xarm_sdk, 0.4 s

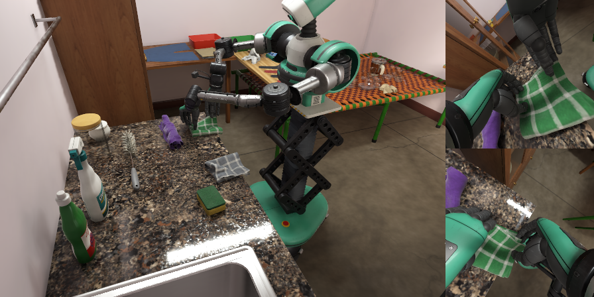R 455 -68 183, 17 56 -81, 0 -82 -57, 27, tips 15 26 125, 21 68 125, 4 68 125, -13 67 122, -27 68 109. L 544 -50 163, 0 -1 -100, 1 100 -1, 28, tips 15 -25 125, 21 -68 125, 4 -68 125, -12 -69 122, -28 -71 109. Base. Camera 803 1080 826, -27 -77 -57, -94 34 -1
right.set_servo_cartesian([455.1, -68.2, 182.9, -145.0, -8.2, -5.6])
right.set_gripper_position(240)
right.move_thumb(15.2, 25.8, 124.6)
right.move_index(21.4, 68.2, 125.5)
right.move_middle(4.2, 67.6, 125.3)
right.move_ring(-12.9, 66.7, 121.9)
right.move_little(-27.4, 67.9, 109.0)
left.set_servo_cartesian([543.7, -50.0, 163.1, -179.6, 0.0, 179.5])
left.set_gripper_position(248)
left.move_thumb(14.7, -25.2, 124.5)
left.move_index(21.1, -68.2, 125.3)
left.move_middle(4.2, -68.3, 124.9)
left.move_ring(-12.5, -68.8, 121.8)
left.move_little(-27.5, -70.7, 108.9)
base.move(0.0, 0.0, 0.0)

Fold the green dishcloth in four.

right.set_servo_cartesian([448.5, -96.3, 183.7, -153.9, -9.3, -4.3])
right.set_gripper_position(215)
right.move_thumb(15.3, 27.3, 124.5)
right.move_index(21.2, 66.3, 124.8)
right.move_middle(4.0, 67.3, 125.3)
right.move_ring(-12.8, 66.9, 121.8)
right.move_little(-27.3, 68.7, 108.8)
left.set_servo_cartesian([544.1, -49.9, 167.7, -179.6, 0.0, 179.5])
left.set_gripper_position(249)
left.move_thumb(14.6, -25.0, 124.3)
left.move_index(21.1, -68.2, 125.0)
left.move_middle(4.2, -68.7, 125.1)
left.move_ring(-12.5, -69.3, 121.8)
left.move_little(-27.5, -70.4, 108.9)
base.move(0.0, 0.2, 0.0)
